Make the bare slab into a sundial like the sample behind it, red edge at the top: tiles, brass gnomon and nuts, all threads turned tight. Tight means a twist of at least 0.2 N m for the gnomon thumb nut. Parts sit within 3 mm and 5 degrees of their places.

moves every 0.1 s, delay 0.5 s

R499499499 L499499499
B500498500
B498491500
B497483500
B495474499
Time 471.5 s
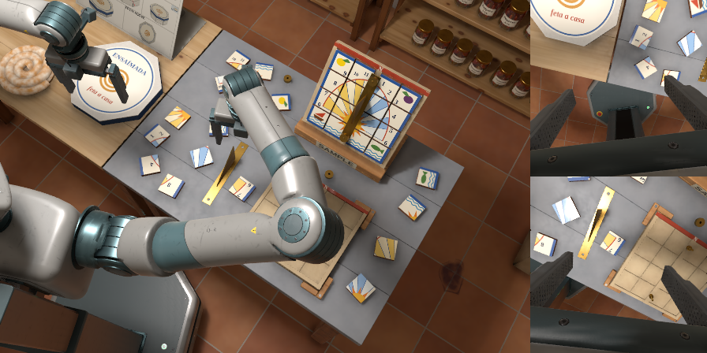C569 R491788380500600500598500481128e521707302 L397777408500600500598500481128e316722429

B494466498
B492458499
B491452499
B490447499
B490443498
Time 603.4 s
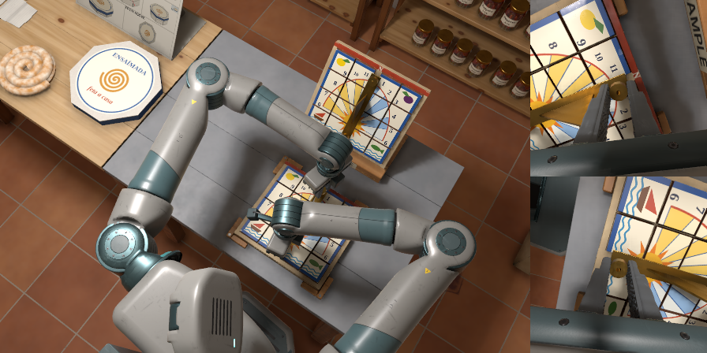C569 R516838329500600500541500591023e597757308 L543837370500600500574500567025e467760406

L499499500
L499499501
hold
hold
hold
hold
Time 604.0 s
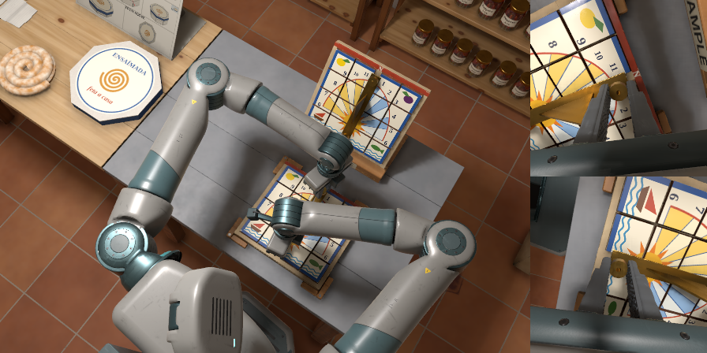C569 R516838329500600500542500591023e597756308 L543837370500600500574500567025e467760406

R500500499 L500500498500499500500
R501502499500499500500 L500502498
R501504499 L500504498
R500505499 L500505499
R500506499500499499500 L500506499
R499506499 L500506499
R500507499 L500507499
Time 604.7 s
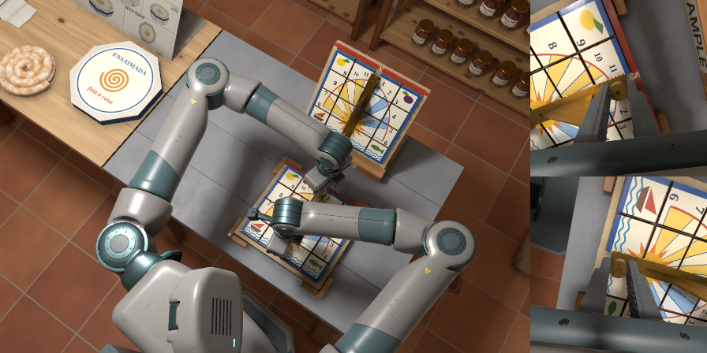C569 R516838329500600500541500591023e597756308 L543837370500600500574500568025e467760406

R500507499500499500500 L500507499
R500507499 L500507499500499500500
hold
R500502499
hold
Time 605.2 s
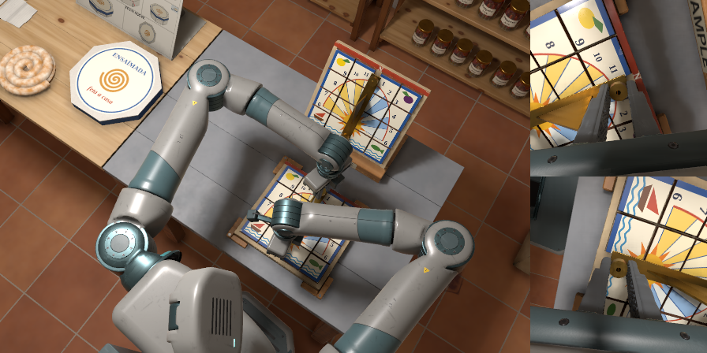C569 R516840329500600499540500592023e597758309 L543840370500600500573500568025e467762406

hold
R500500499501523500500 L499500499500523500500
R500500499501547500500e502503498 L499500499500547500500e500499501
R500500499500566500500 L499500498500566500500
R500500499500573500500 L499500498500573500500
R500500499500575500500 L499500498500576500500e500499500
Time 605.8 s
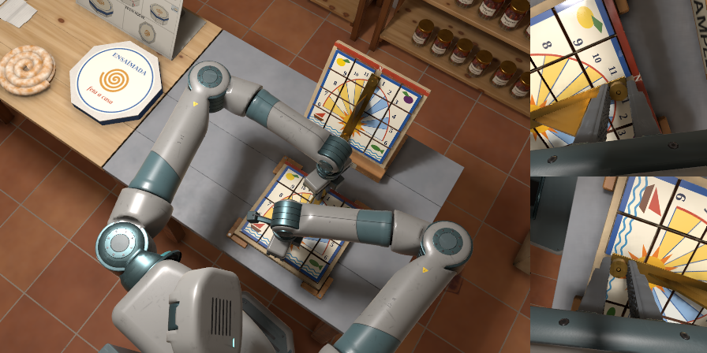C569 R516842329500600499539501592023e597760309 L543842370500600500573500569025e467763406

R500500499500576499500 L499500498500577500500
R500500499500577499500 L499500498500577500500
R500500499500577500500e501507499 L499500498500577500500e501498500
R500500499500577500500 L499500499500577500500
R500500499500576500500 L499500499500577500500
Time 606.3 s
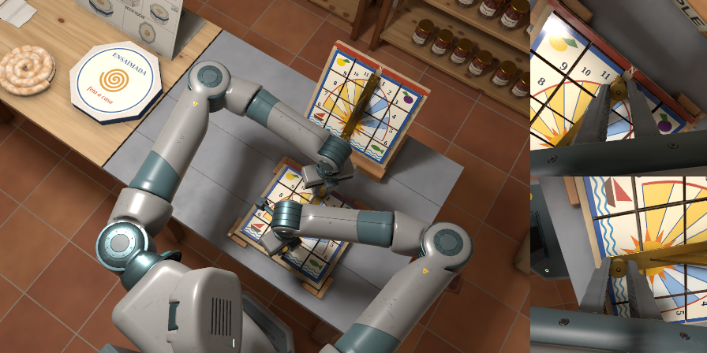C569 R516842329500600500584500554023e597761308 L543842370500600500599500517025e467763406

R500500499500576500500 L499500499500577500500
R500500499500576500500 L499500499500577500500e500501500
R500500499500577500500 L499500499500577500500
R500500499500577500500 L499500499500576500500
R500500499500577500500e501509498 L499500499500576500500e501499499
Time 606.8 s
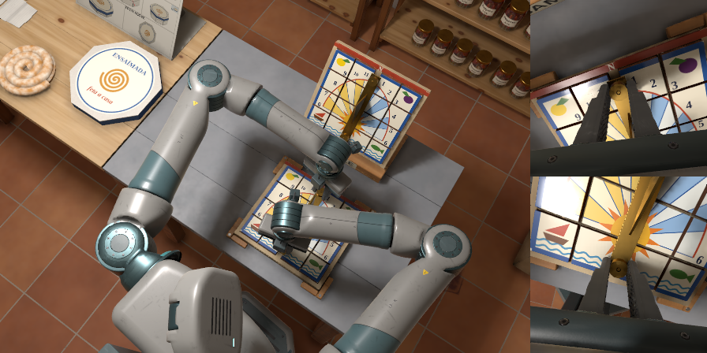C569 R516842329500600500589500454023e597764308 L543842370500600500563500422025e467762406

R500500499500576500500 L499500499500576500500
R500500499500576500500 L499500499500577500500
R500500499500576500500 L499500499500577500500
R500500499500577500500e501510498 L499500499500577500500e501501501
R500500499500577500500 L499500499500577500500
